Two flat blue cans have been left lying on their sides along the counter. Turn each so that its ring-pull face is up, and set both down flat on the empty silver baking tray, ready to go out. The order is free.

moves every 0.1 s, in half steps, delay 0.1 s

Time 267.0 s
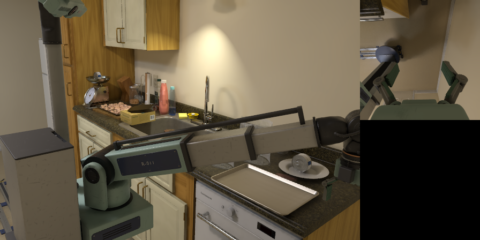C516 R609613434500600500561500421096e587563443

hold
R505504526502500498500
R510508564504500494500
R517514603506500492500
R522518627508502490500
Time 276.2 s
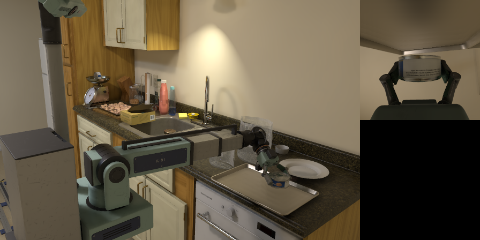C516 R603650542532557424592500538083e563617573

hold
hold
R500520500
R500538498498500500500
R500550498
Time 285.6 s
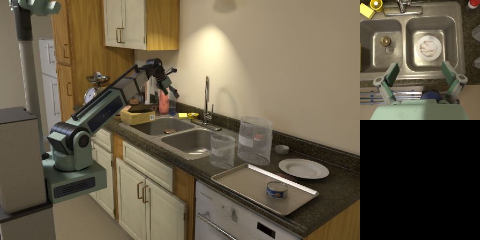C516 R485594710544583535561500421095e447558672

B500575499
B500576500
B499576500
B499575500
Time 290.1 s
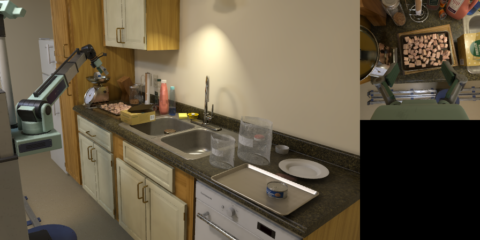C516 R349586879545583534560500420095e318548839

R405480606
R404478604
R406478603
R406478603
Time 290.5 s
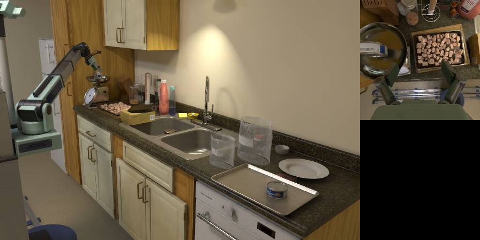C516 R333582896545583534560500420095e304544856

R407480605
R410484603
R425496597
R444508585
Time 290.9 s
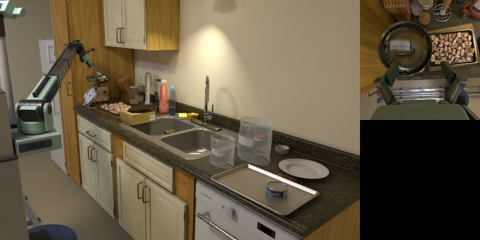C516 R318579913545583534560500420095e291541873

R468512558
hold
hold
hold
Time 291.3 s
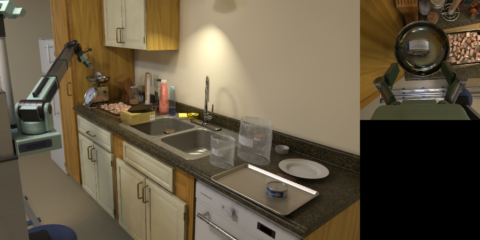C516 R312581923545583534560500420095e287542880

hold
R514526513500502500500
R527552529500504500500
R541580542500506500500
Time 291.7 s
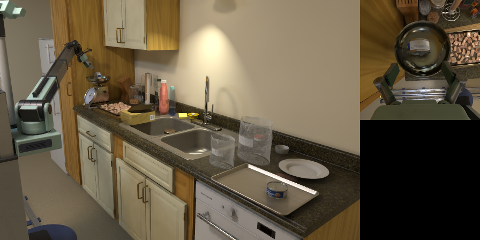C516 R314584924545583533560500420095e289545882

R547592545501506502500
R546586539
R542576532
R533560523
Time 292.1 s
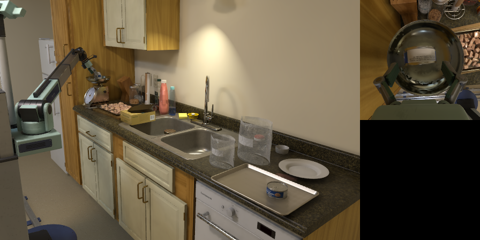C516 R321598931545583532558500418095e295557889

R525544516
R514526509
hold
hold
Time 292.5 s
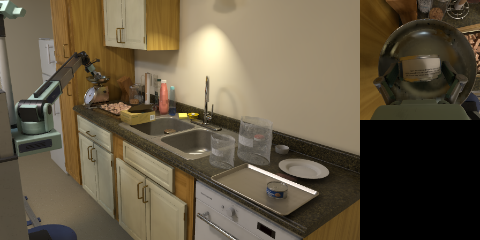C516 R324604933545583533558501418095e298563891

R500500500500500500460
R500500500500500500460
R500500500500500500460
R500500500500500500460
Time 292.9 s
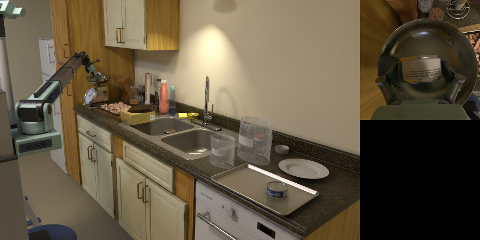C516 R324604933545583533558501418085e298563891

R500500500500500500490
R500500500500500500490
R500500500500500500490
hold
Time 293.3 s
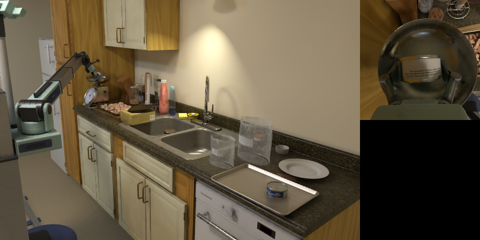C516 R324604933545583533558501418084e298563891

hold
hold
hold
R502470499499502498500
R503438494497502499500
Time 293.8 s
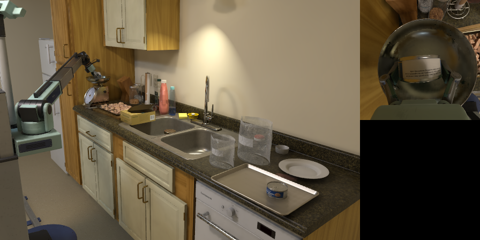C516 R324604933545583533558501418084e298562891

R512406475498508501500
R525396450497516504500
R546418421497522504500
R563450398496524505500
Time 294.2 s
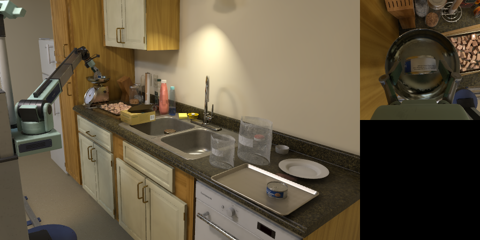C516 R327589929546584529553500415085e301548887

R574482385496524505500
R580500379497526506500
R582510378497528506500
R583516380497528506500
